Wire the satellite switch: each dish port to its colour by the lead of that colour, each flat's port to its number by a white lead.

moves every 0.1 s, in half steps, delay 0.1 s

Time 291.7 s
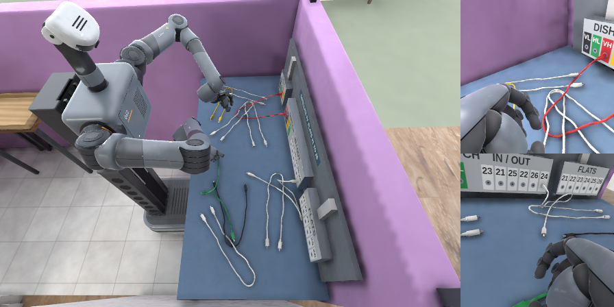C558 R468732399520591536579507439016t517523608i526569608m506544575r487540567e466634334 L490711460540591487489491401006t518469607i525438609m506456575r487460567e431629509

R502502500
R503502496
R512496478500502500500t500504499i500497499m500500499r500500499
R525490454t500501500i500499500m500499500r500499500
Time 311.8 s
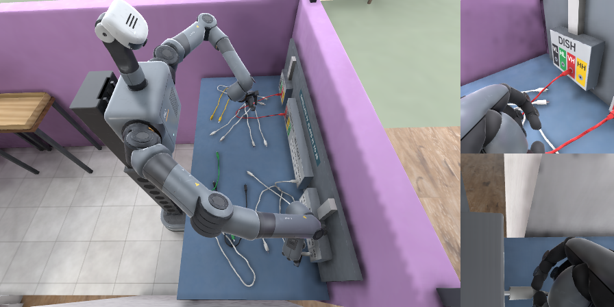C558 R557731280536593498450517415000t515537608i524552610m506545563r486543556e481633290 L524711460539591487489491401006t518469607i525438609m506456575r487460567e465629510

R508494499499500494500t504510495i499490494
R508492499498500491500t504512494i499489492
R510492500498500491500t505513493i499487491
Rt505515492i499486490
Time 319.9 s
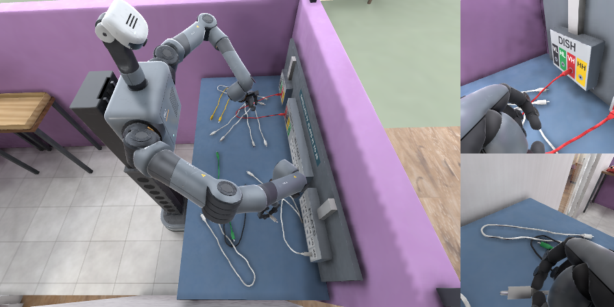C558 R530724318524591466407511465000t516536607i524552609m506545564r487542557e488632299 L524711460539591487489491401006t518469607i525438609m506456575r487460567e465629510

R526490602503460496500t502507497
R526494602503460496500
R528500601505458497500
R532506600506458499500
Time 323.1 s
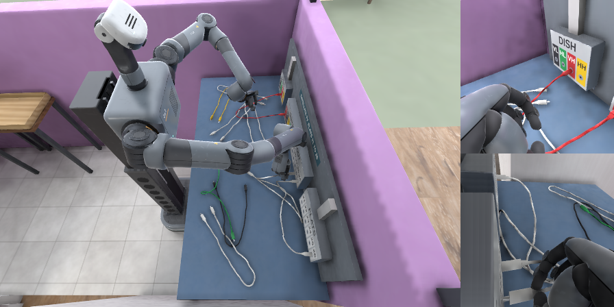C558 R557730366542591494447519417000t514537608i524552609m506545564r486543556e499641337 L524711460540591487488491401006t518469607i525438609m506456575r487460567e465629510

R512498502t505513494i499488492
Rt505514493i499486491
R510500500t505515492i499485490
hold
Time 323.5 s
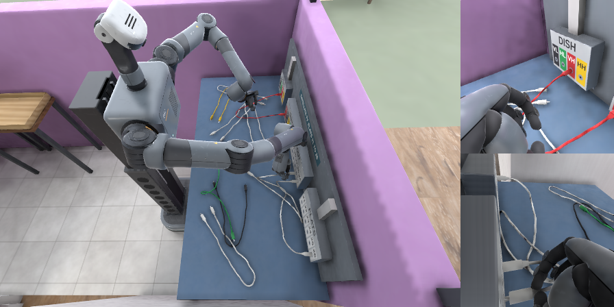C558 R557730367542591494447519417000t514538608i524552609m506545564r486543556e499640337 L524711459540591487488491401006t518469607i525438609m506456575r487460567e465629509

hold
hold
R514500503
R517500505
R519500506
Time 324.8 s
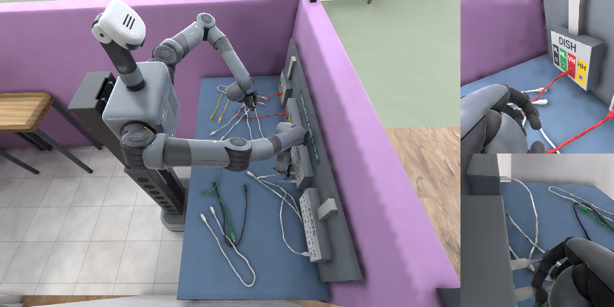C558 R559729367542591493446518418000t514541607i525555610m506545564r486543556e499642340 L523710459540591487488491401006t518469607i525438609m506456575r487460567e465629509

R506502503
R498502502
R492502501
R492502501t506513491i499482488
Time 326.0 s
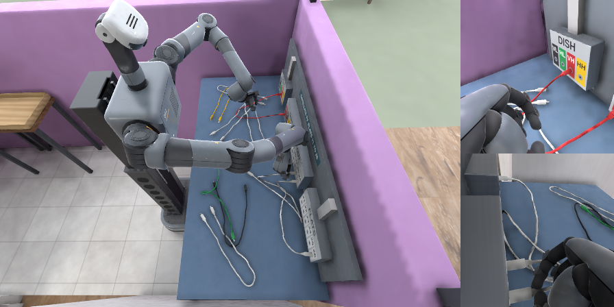C558 R558729367542591494447519417000t515537607i525554608m506544568r487542560e499640337 L524711459539591487489491401006t518469607i525438609m506456575r487460567e465629509

R471462503502504500500t501494500i501506500m500500504
R461460503508524501500t500498500m500500503
R459468503514544501500t500501500
R463480503516558499500
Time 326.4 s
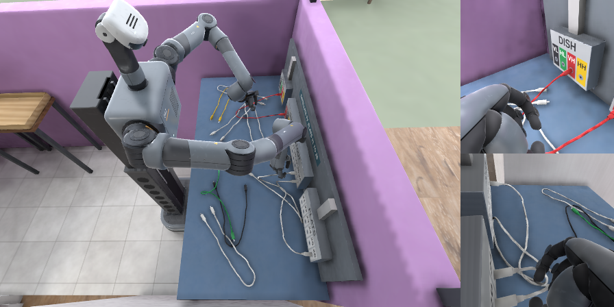C558 R553722367542591493441521422009t518528608i526564609m506544574r487540566e500635332 L524711460539591487489491401006t518469607i525438609m506456575r487460567e465629510

R469486504516566499500
R475490505514566499500
R475492503513566496500
R477492504511568494500
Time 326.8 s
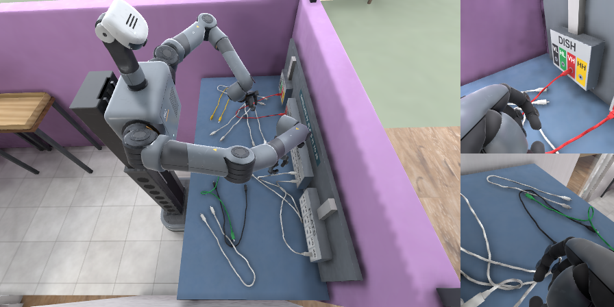C558 R546718368538591485413529459008t518529608i526564609m506544575r487540566e499636327 L524711460539591487488491401006t518469607i525438609m506456575r487460567e465629510

R479492502507568493500
R479496504505568495500
R481498505505568495500
R483498503505568497500
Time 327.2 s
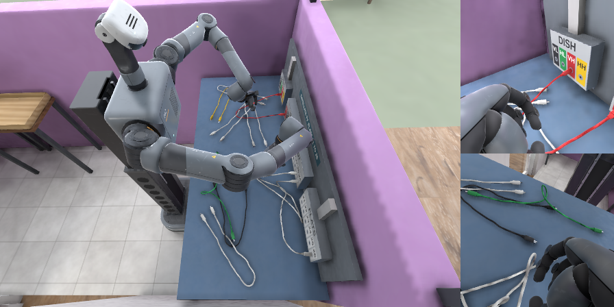C558 R541716369531591473406535508008t518529608i526564609m506544575r487540566e497638321 L524711460539591487488491401006t518469607i525438609m506456575r487460567e465629510

R484498501502568498500
R484502501500568500500
R484502501500570500500
R484504501502570502500
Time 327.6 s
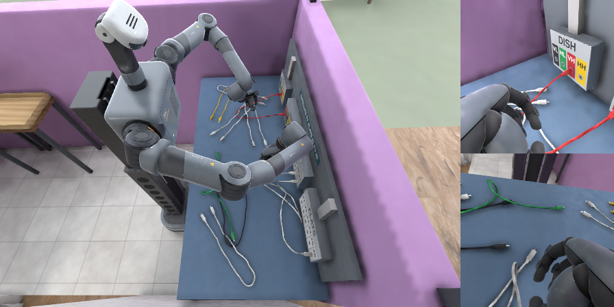C558 R536715369516591462423536553008t518529608i526564609m506544575r487540566e495640315 L524711460539591487488491401006t518469607i525438609m506456575r487460567e465629510

R486506501503570505500
R486508499503568505500
R486508497505568507500
R484512497506570509500
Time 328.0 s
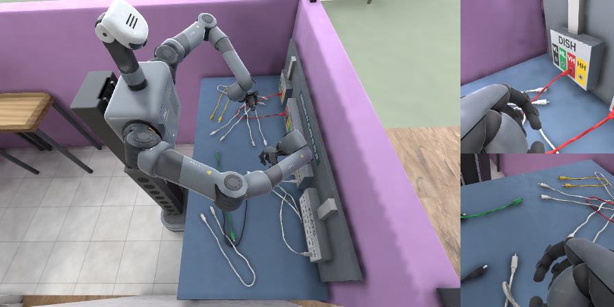C558 R532716369493592461460533585008t518529608i526564609m506544575r487540566e492642307 L524711460539591487488491401006t518469607i525438609m506456575r487460567e465629510

R486514497511570508500
R487518495513568508500
R487522495515568507500
R487528495517568505500
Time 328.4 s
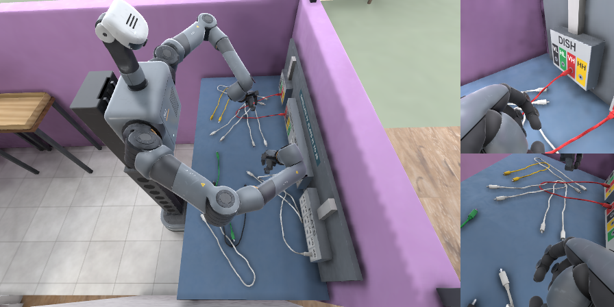C558 R528718369470593477506526597008t518529608i526564609m506544575r487540566e485645297 L524711460539591487488491401006t518469607i525438609m506456575r487460567e465629510

R485534495520566504500
R487544495524564502500
R487554495524558500500
R491560496516534499500
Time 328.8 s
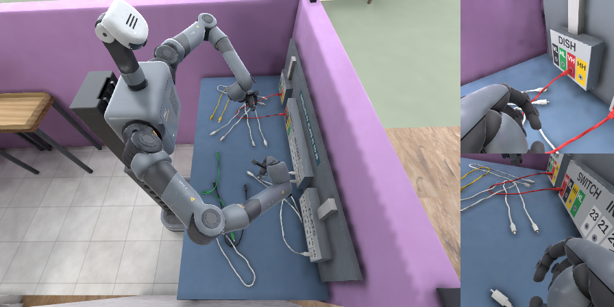C558 R525725370463592509552513585008t518529608i526564609m506544575r487540566e474649286 L524711460539591487488491401006t518469607i525438609m506456575r487460567e465629510

R494554499506512499500
R498536502
Rr500500501
hold
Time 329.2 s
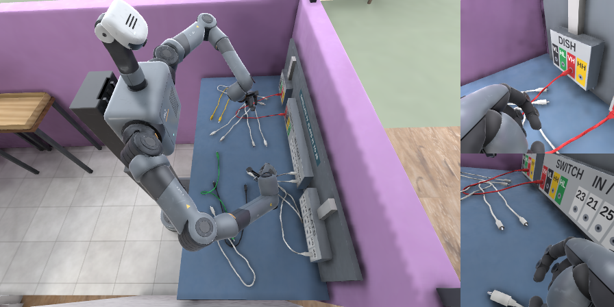C558 R524735370465591521564507576008t518529608i526564609m506544575r487540566e469655284 L524711459539591487488491401006t518469607i525438609m506456575r487460567e465629510

hold
hold
R482516507
R467532512
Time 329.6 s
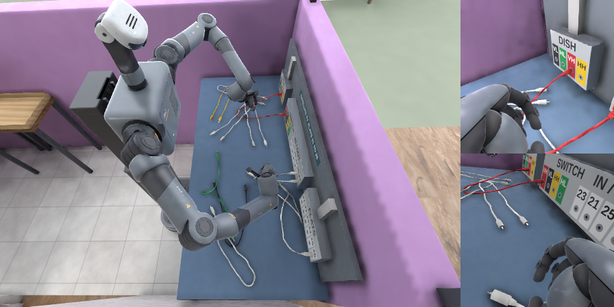C558 R524735370465591521564507576008t518529608i526564609m506544575r487540567e469655284 L524711460539591487489491401006t518469607i525438609m506456575r487460567e465629510

R467544512
R476550510
R485544503
R496528501
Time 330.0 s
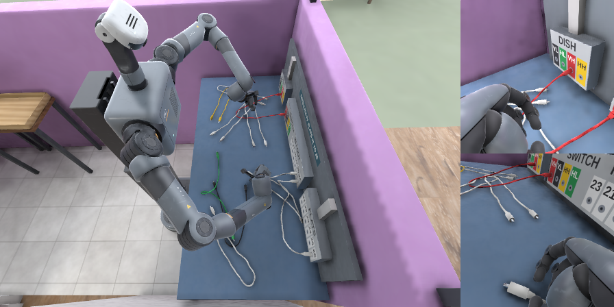C558 R518743372465591521564507576008t518529608i526564609m506544575r487540567e468659285 L524711460539591487489491401006t518469607i525438609m506456575r487460567e465629510

R498514500
R498506500
Rt499500500 L500502500
hold
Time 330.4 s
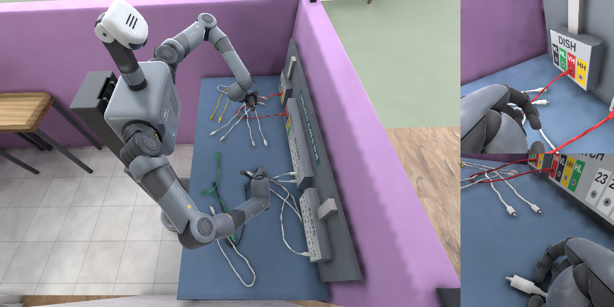C558 R517746373465591521564507576008t518529607i526564609m506544575r487540567e468661286 L524711460540591487489491401006t518469607i525438609m506456575r487460567e465629510

hold
Rt500502499i500497499r500500499
Rt500507498i499493497m500500497r500500497
Rt501512496i499489495
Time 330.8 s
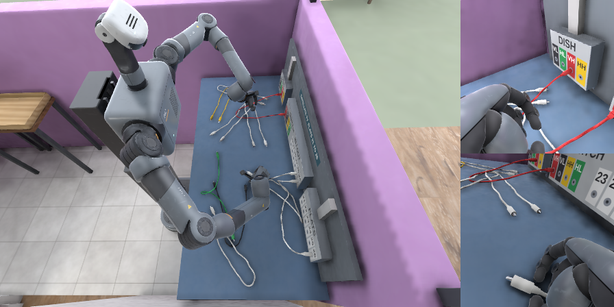C558 R517746373465591521564507576008t518530607i525564608m506544575r487540566e468661286 L524711460539591487489491401006t518469607i525438609m506456575r487460567e465629510

R498500500t501513495i499489495m500500497r500500497
R498484500t501509497m500500497r500500497
R496464497500498500500t501504499i500497500m500500497r500500497
R484444479500488500500t501502500i500498501m500500497r500500497
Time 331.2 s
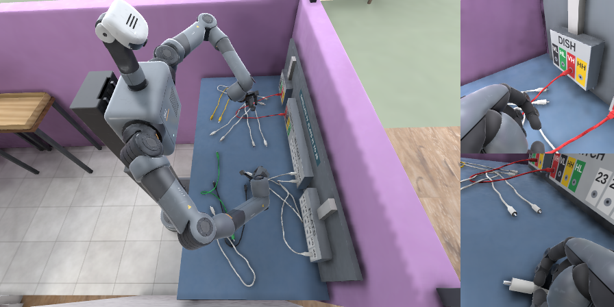C558 R517745373465591521564507576000t517538605i525556605m506544571r487541562e467660285 L524711460539591487489491401006t518469607i525438609m506456575r487460567e465629510

R468434462500472502500t501503500i500496500m500500497r500500497
R467442449502454502500t501506498i500494498m500500497
R469456446502438502500t501508496i499492496m500500497r500501498
R478468445501432504500t501510495i499490495m500500497
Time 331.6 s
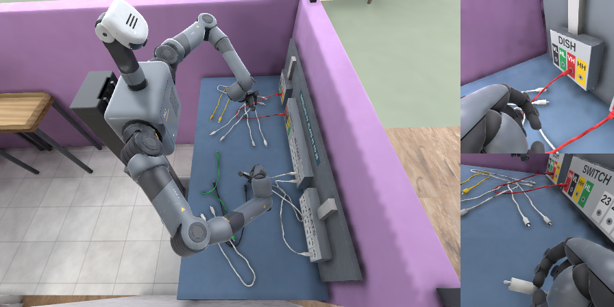C558 R512732365461591514548507588000t518538606i525555607m506544567r487541559e464652280 L524711460539591487489491401006t518469607i525438609m506456575r487460567e465629510

R484472446499430504500t502512494i499489494m500501498
R487480449499430504500t503513494i499488493r500501499
R491482448499428504500t503514494
R495484448497430504500r500501499
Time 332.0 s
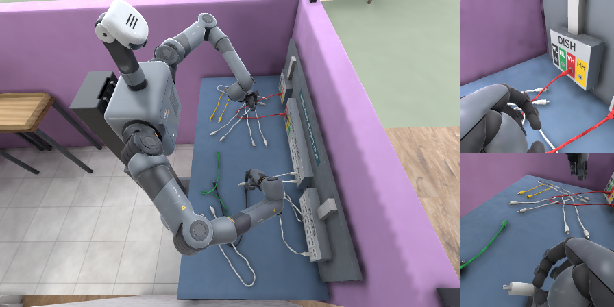C558 R507726352458591493499507600000t516539606i525554608m506545564r487542557e468650281 L524711460539591487489491401006t518469607i525438609m506456575r487460567e465629510

R497488449497430504500i499487492
R502490447497428504500
R508492449498428502500
R511494449496430501500t504514492
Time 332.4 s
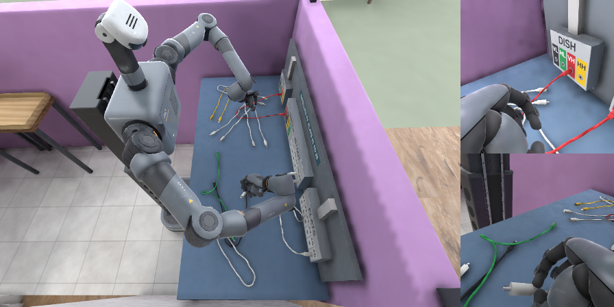C558 R507723340467590472449508585000t516539607i525554608m506545564r486543556e475648286 L524711459539591487489491401006t518469607i525438609m506456575r487460567e465629510

R514494448496430501500
R518496448498430500500
R522498449498428500500
R526498450498428500500
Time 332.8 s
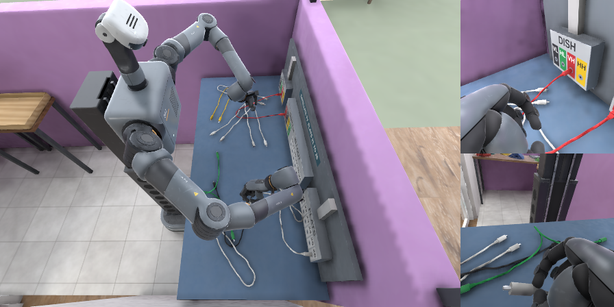C558 R511721328485590458413509549000t516539607i525554608m506545564r486543556e480644290 L524711460539591487489491401006t518469607i525438609m506456575r487460567e465629510

R530500451498430500500e511468506
R536502450498430500500
R540502450498430500500
R544504449500430498500
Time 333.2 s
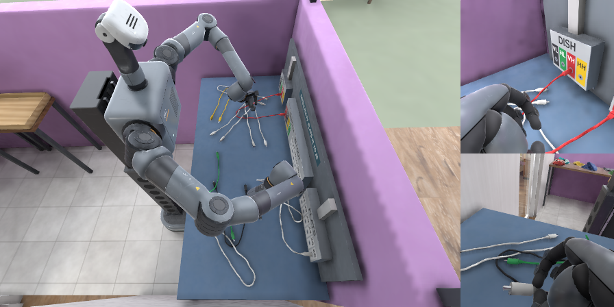C558 R518721317509589456400509498000t516539607i525554608m506545564r486543556e482639292 L524711460539591487489491401006t518469607i525438609m506456575r487460567e465629510

R548506450500430498500
R556508451500430500500
R561512454498430500500
R571518458498430498500
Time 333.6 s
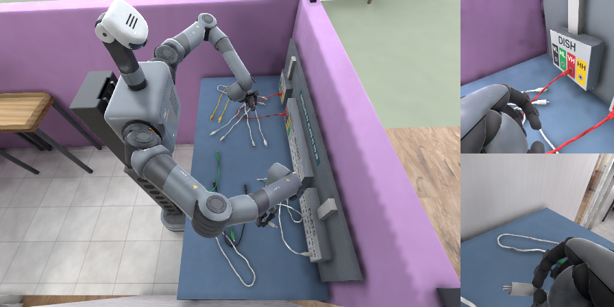C558 R529722307530590467414509449000t516539607i525554608m506545564r486543556e481634290 L524711459539591487489491401006t518469607i525438609m506456575r487460567e465629510

R574522461500434498500
R568524472500456498500
R554524484500482498500
R531518496
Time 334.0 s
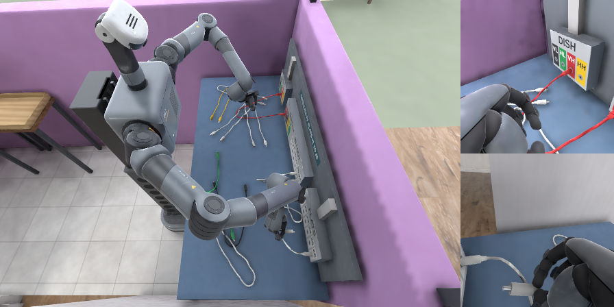C558 R544726300542589483445510417000t516539607i525554608m506545564r486543556e480632289 L524711459539591487488491401006t518469607i525438609m506456575r487460567e465629510

hold
Rt503513493i499488492m500500499
R498502500t502508496i499492495
Rt502506497i499494497
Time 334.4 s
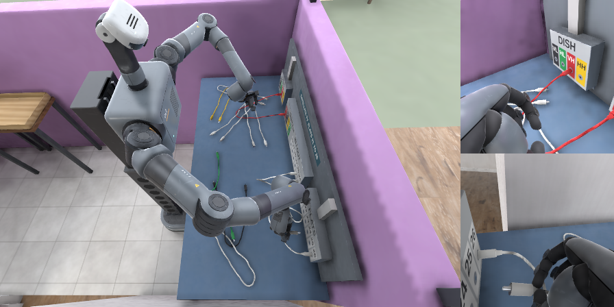C558 R549728299542589483446510416000t516539607i525554608m506545564r486543556e482634290 L524711460539591487489491401006t518469607i525438609m506456575r487460567e465629510

hold
R502504500
hold
hold
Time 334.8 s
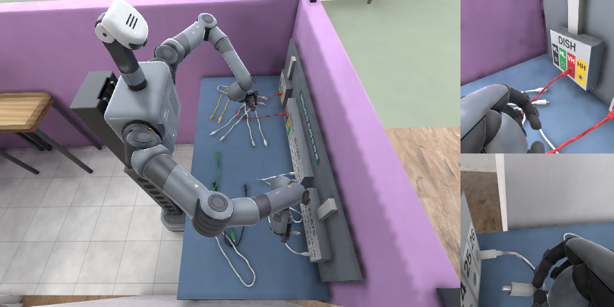C558 R549728299542589484446510416000t516539607i525555609m506545563r486543556e482634291 L524711459539591487489491401006t518469607i525438609m506456575r487460567e465629510

hold
R512506502499492508500
R526508505495486513500
R528508505495486513500
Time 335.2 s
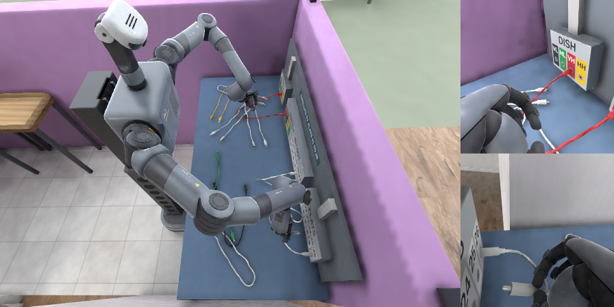C558 R550729299540590484449508414000t516539607i525555609m506545563r486543556e482635291 L524711459540591487488491401006t518469607i525438609m506456575r487460567e465629510

R522508504496490509500
R512504502499494506500
hold
hold
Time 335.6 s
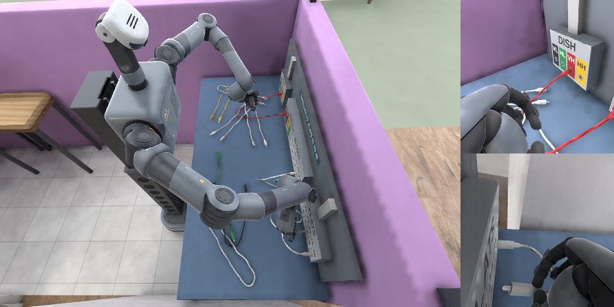C558 R554730300535593485454503411000t516539607i525555609m506545563r486543556e486636295 L524711460539591487489491401006t518469607i525438609m506456575r487460567e465629510

hold
R506502499500498502500
R510504500501494504500
R508510499
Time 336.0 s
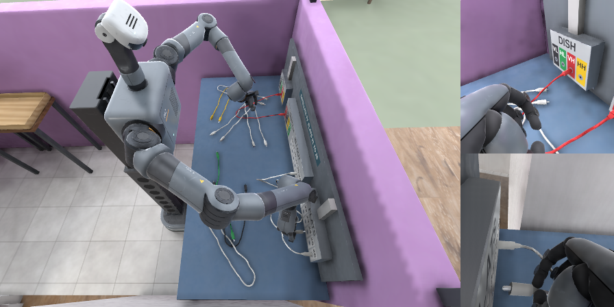C558 R555730300534593485455502411000t516539607i525555609m506545563r486543556e486637296 L524711460539591487489491401006t518469607i525438609m506456575r487460567e465629510

R504516499
R502514500
R500510500
hold
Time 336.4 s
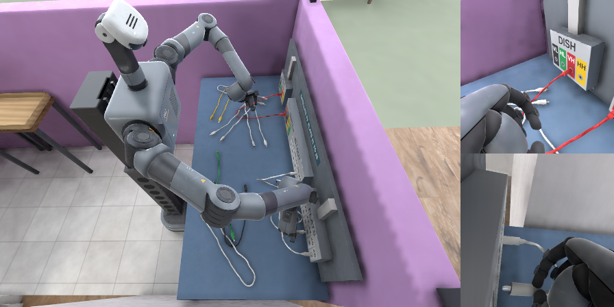C558 R556732300533593486457502410000t516539607i525555609m506545563r486543556e486638297 L524711459539591487489491401006t518469607i525438609m506456575r487460567e465629510

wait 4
R500500500
hold
hold
hold
R502502500
R504504499
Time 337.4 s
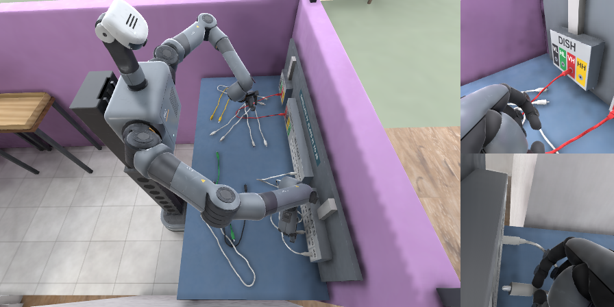C558 R556732300534593486457502410000t516539607i525555609m506545563r486543556e486638297 L524711460539591487489491401006t518469607i525438609m506456575r487460567e465629510

R508504499
R510504500
R510502502
R508500499
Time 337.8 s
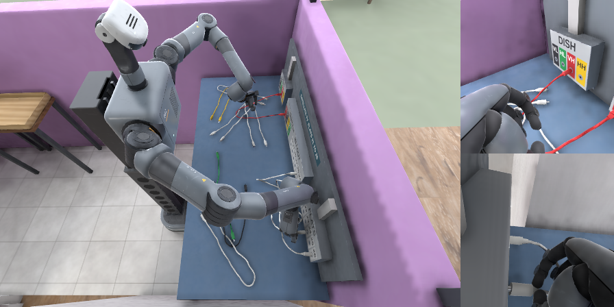C558 R557732300533593486457502410000t516539607i525555609m506545563r486543556e487639298 L524711460539591487489491401006t518469607i525438609m506456575r487460567e465629510

R506498501500498498500t503507497i500493496
R506494501501498496500t503509496i499491495
R506492499499498494500t503510495i499490494
R508492499499496494500t504512494i499488493
